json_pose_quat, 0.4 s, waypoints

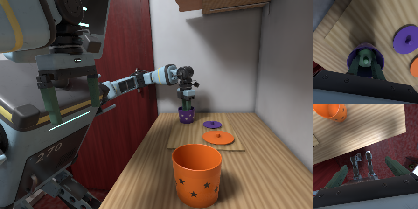R 345 -120 271, 0 0 -100, 0 -100 0, 110. L 475 509 71, 0 0 -100, 65 -76 0, 33. Base. Camera 646 -417 372, -34 90 -26, 94 33 -8
{"right": {"position": [0.345, -0.120, 0.271], "rotation": [0.000, 1.000, 0.000, 0.000], "gripper": 0.110}, "left": {"position": [0.475, 0.509, 0.071], "rotation": [0.001, 0.938, 0.348, 0.001], "gripper": 0.033}, "base": [0.000, 0.000, 0.000]}

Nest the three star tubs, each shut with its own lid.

{"left": {"position": [0.509, 0.497, 0.110], "gripper": 0.036}}
